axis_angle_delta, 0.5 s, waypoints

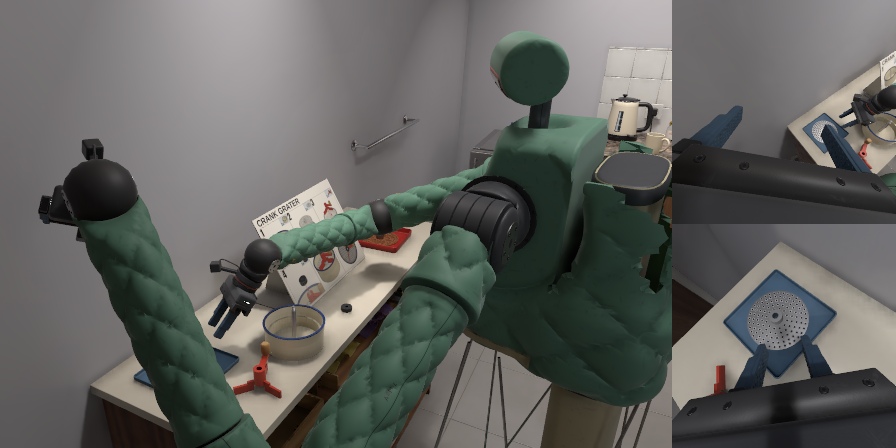R 655 363 92, 30 53 -79, 87 -49 1, 46. L 568 671 496, 80 -31 -51, -53 -78 -35, 110. Camera -222 1087 834, 53 -75 -39, -81 -58 0

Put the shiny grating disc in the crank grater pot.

right position: 3.1 7.5 -2.9; rotation: 0.38 0.03 0.92 1.2
left position: 0.0 0.0 0.0; rotation: 0.35 -0.91 -0.23 0.1
